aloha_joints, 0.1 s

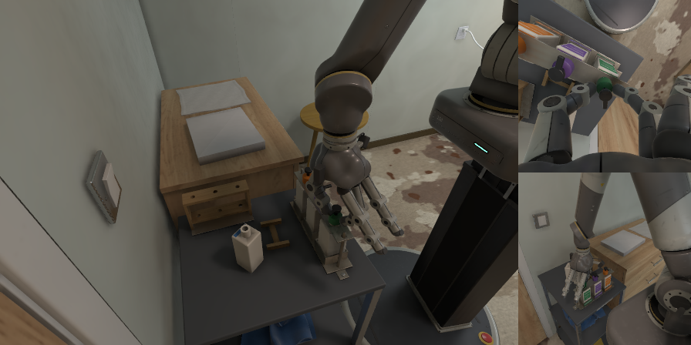R joints -22 25 -14 130 11 34 -139, 445 86 1003, -4 6 -100, -54 84 7, 27, tips 0 -26 176, 30 121 160, 0 24 178, -30 122 160. Torso joints 892. Base. Camera 636 487 1461, -6 -78 -62, -99 13 -7
[-0.388, 0.430, -0.237, 2.268, 0.198, 0.589, -2.435, 0.17, 0.000, -0.026, 0.176, 0.030, 0.121, 0.160, 0.000, 0.024, 0.178, -0.030, 0.122, 0.160, 0.892, 0.000, 0.000, 0.000]

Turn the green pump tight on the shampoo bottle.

[-0.385, 0.431, -0.234, 2.273, 0.205, 0.581, -2.435, 0.08, 0.000, -0.022, 0.175, 0.030, 0.123, 0.158, 0.000, 0.016, 0.176, -0.030, 0.123, 0.158, 0.892, 0.000, 0.000, 0.000]
